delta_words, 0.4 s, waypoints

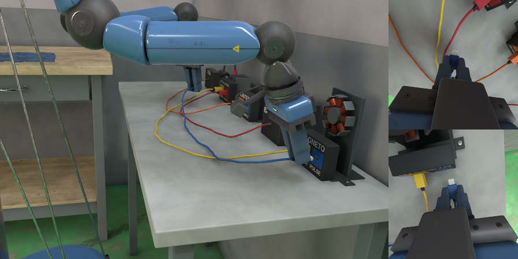R 214 266 651, 35 93 9, 24 0 -97, 16. L 13 252 1158, 17 98 12, 78 -5 -62, 16. Base. Camera 1162, 1 33 95, 100 -4 0

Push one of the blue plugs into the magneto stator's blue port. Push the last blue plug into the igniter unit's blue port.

R right 0 tipaway 0 close 16 L right 64 up 3 near 55 tipaway 4 cw 25 tipright 5 close 16 B500500500
